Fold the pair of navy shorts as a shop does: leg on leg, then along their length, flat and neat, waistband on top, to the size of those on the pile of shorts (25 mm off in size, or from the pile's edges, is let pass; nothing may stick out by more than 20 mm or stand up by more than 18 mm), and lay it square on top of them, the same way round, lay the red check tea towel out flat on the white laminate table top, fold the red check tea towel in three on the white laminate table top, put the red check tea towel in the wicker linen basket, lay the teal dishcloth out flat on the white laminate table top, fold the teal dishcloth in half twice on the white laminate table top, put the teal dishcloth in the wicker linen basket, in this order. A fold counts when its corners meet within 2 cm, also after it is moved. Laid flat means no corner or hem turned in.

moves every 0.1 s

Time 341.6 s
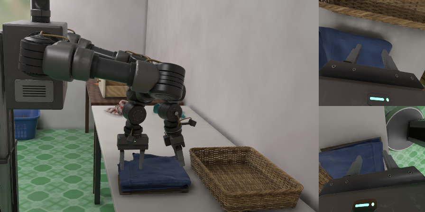C514 R486641569500600500402500480060e513548520 L534642591527596505516501401060e486555636

R501498494 L492498508500500501500
R502497493 L490498510500500502500
R502497492 L489498510
R502497492 L488498511500500502500e501494515
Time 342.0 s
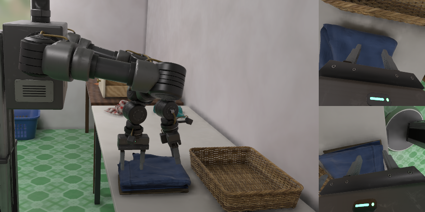C514 R487640565500600500402500480060e513547517 L530641595525597505516501401060e486555641

R502497491 L487498512499500502500e502489516
R503497491 L486498512499500503500e502487514
R503497492500500500497 L485498513e501487516
R503498492 L484498513499500503500e500492516
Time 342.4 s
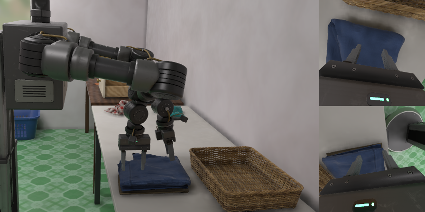C514 R488639562500600500402500480060e513546513 L524640600522597505516501401060e487550648

R503498492 L483498514499499503500e499496517
R503498493 L482498513499500503500e499494516
R502498493 L481499512500500503500e499491515
R503498494 L481499511500500504500e499492512
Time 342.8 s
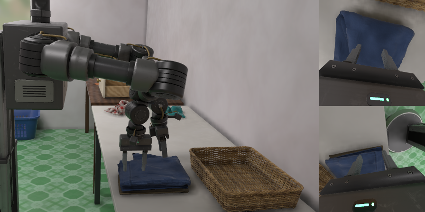C514 R490638559500600500402500480057e513545509 L517639605518598504516501401060e487547655

R503498495 L480499508499500504500e498497513
R503498496 L481499507499500504500e498498512
R503499497500500500497 L480499505499500504500e499495508
R504499499500500500497 L480499502500500503500e500494504
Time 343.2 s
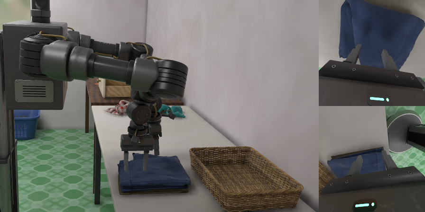C514 R491638557500600500402500480056e513544507 L508639609512599503516500401060e486545660

R504500500 L480500499500500503500e500498501
R506500503 L479501496499500503500e500498501
R510501507 L478501494499500503497e501494498
R514502513 L475501493499500503500e502494494
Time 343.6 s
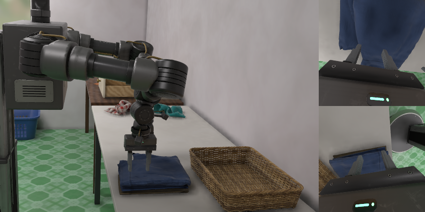C514 R494638559500600500402500480054e513544507 L499639607508600502516500401057e486544660

R517502516 L473501492e501501494
R520503519 L472502492500500502500e500506496
R520503519 L473502492500500503500e500507495
R513503512 L483502495e501502495
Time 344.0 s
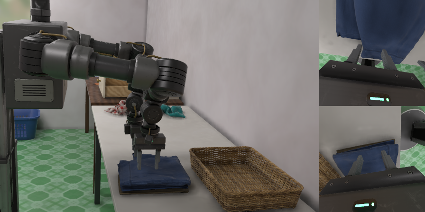C514 R502639566500600500402500480054e514544513 L488640604505600501517500401057e487545658

hold
L500500499
R500499500
hold
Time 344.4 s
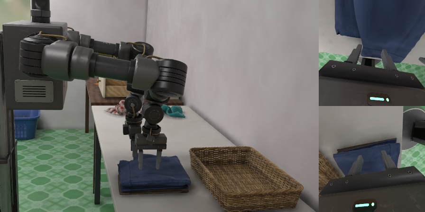C514 R503640567500600500402500480054e514544513 L487640603505600502516501401057e487545657

hold
R509502509500500500497 L490501497499500501500
R517504517 L480503494499500502500e501500494
R519505519 L478504493499500502500
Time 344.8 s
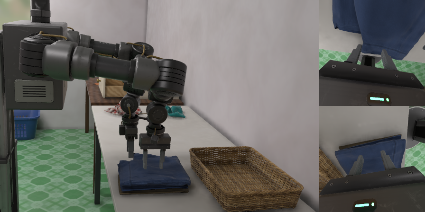C514 R507640570499600500402499480051e514544516 L483641602503600501517500401057e487545656

R516505517 L482504494500500502497
R511505513 L486504495500500502500
R507505509 L491504496499500502500
R504506504 L496504498
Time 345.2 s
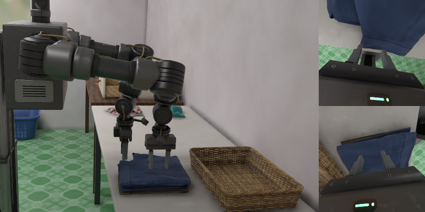C514 R512643576499600500402500480051e513546522 L476643600500600500517500401054e487547654

R502506502 L498505499500500501500
R501506501 L499506500
R500506501 L500506499
R500507501 L500506499
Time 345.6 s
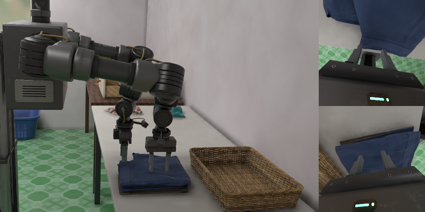C514 R513646577500600500402500480051e513548523 L476645600500600500517500401054e487549653

R500507501 L500507500
R499508501 L499507500
R499507501 L499508500
R500507501 L499508500
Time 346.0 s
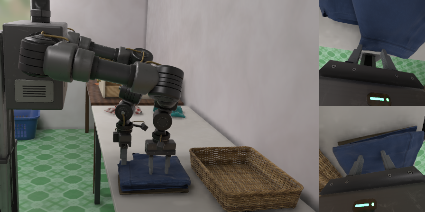C514 R513649577500600500402500480051e512550524 L476649600500600500517500401054e486552653

R500507501 L500508500
R500507501e499503504 L500507499
R500507500e499503504 L500507499
R500507500e499504503 L500508500
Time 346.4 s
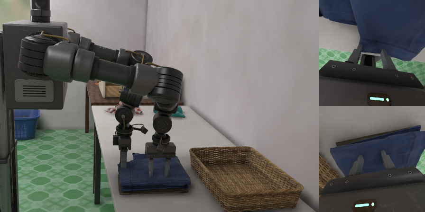C514 R513652577500600500402500480051e512552525 L476652600500600500517500401054e486554653

R499507500e499505502 L500508500
R500506500 L500507500
R500506500500500500497 L500506500
R500506500 L499506500
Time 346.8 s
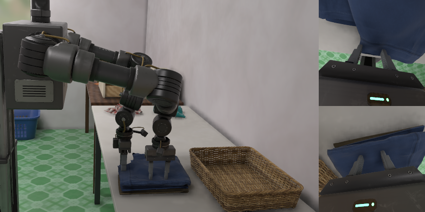C514 R513655577500600500402500480048e511553525 L476655600500600500517500401054e485557653

R500506500500500500490 L499506500
R500505500 L500506500
R500505500500500500510 L500505500
hold
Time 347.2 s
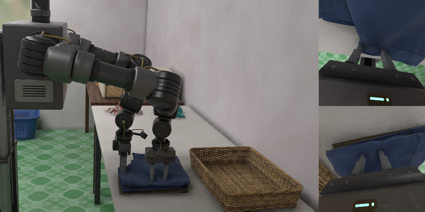C514 R513657578500600500402500480040e511555526 L476657600500600500517500401054e485559652

L500501500
hold
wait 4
R499498500 L500498500
R500495500 L500495501
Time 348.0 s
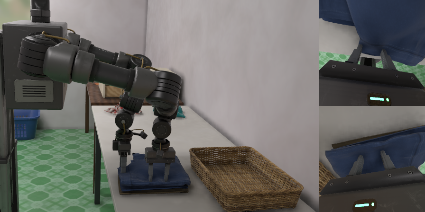C514 R513656578500600500402500480050e511555526 L476657600500600500517500401054e485558652

R500493500 L500492501
R500492499 L500491501500500500503
R500491499 L500491501500500500503
R500491499 L500490501
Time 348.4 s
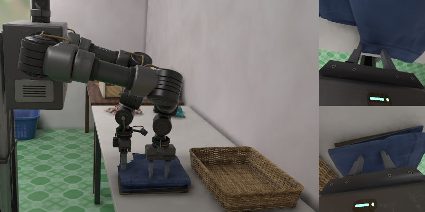C514 R513653577500600500402500480050e512553525 L476653600500600500517500401056e485556653

R500490499 L500489501
R500489499 L500488501
R500489499 L500489501
R500489498 L500489501
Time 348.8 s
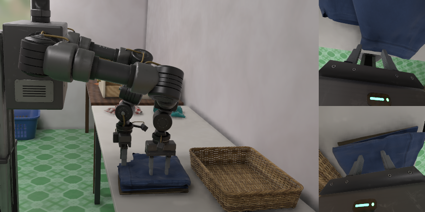C514 R513649577500600500402500480050e512550524 L476648600500600500516500401057e486552654

R501489497 L501489501
R501490497 L500490501500500500503
R501491497 L500492501
R501491497 L501493501e502490501
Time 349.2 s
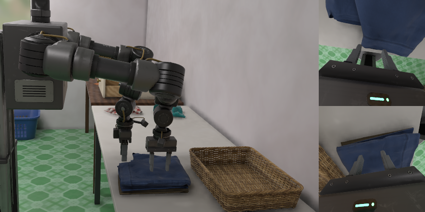C514 R513644576500600500402500480050e513547522 L476644601500600500516500401060e487549655

R501491497e501491498 L502495500e502492499
R500492496 L502497500500500500505
R500493493 L506499501
R499494490 L510500503500500500505
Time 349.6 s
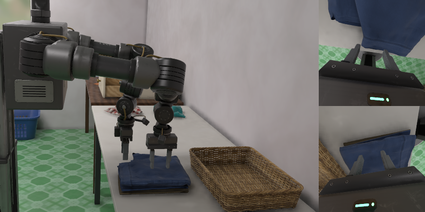C514 R513641574500600500402500480050e513544520 L478643601500600500517500401065e487547655

R500494486 L516500503
R499495483 L521500504500500500505
R498496480 L525500505
R497496478 L527500505500500500504
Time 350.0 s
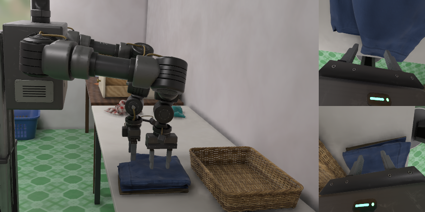C514 R513639567500600500402500480050e514542513 L486643603500600500516500401075e487546657

R497496477 L528500505
R497496477 L528500505500500500505
R496496478 L526500505
R496496479 L523500505500500500505
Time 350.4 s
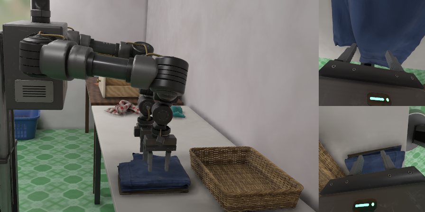C514 R511637557500600500402500480050e513541503 L498643605499600500516500401084e487545657

R496496482 L517500503
R496496485e499492488 L513500502
R496496488e499492491 L508500501500500499500
R496495490e499495492 L504501501
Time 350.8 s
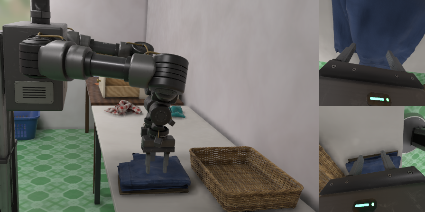C514 R509635550500600500402500480050e513538497 L504643606499600500516500401089e487545656

R496495491e498498491 L502503500e501499496
R496497491 L500505500
R497496492 L501505499
R496498493 L500508499
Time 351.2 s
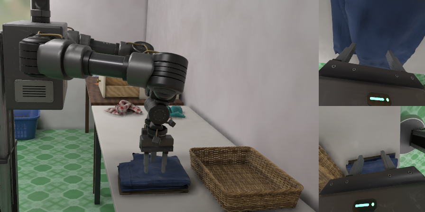C514 R508634547500600500402500480050e512537493 L505645606500600500516500401089e487545655

R497496494 L501508500
R497497494 L501509500
R496497495 L501509500
R496497495 L500509500
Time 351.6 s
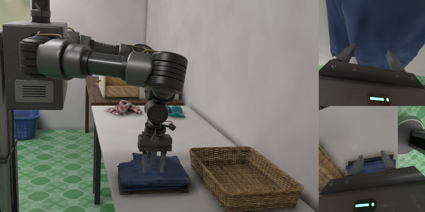C514 R507633544500600500402500480050e511537490 L505648605500600500516500401089e487548654

R497497495 L500510500
R497498496 L500510500
R497498497 L500509500
R498498498 L501508500
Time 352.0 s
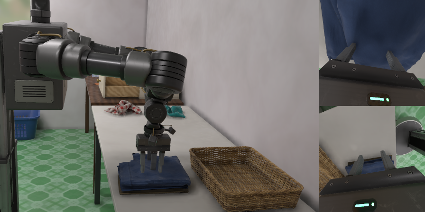C514 R505631542500600500402500480050e511536488 L505653605500600500516500401089e486551654

R498498498 L500508500
R498498499 L500508500
R498498499 L500507500
R498498500 L500506500
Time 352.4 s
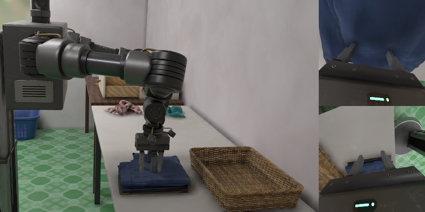C514 R504631542500600500402500480050e511535487 L505656605500600500516500401089e486553653

hold
hold
R500500500
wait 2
L499497500
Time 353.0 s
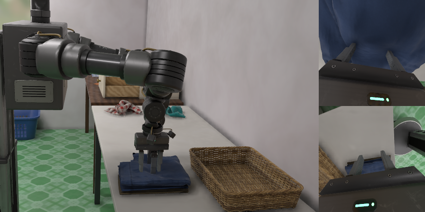C514 R504630542500600500402500480050e511535487 L505656605500600500516500401089e486553653

L498491501
L497484503
L495479504
L495476504
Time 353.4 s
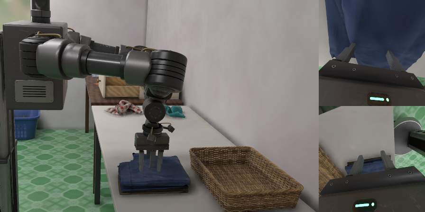C514 R504630542500600500402500480050e511535487 L504650606500600500516500401089e486549656

L495475503
L496479503
L497483503
L498490502
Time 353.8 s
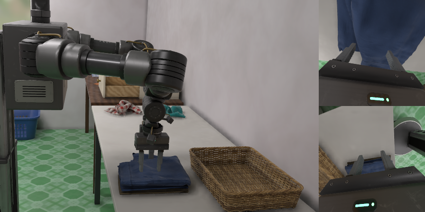C514 R504630542500600500402500480050e511535487 L502641608500600500516500401089e487543659

L499496501
hold
L500500500
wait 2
R502502507500500500497 L502500503500500500495
R505504515 L505500506
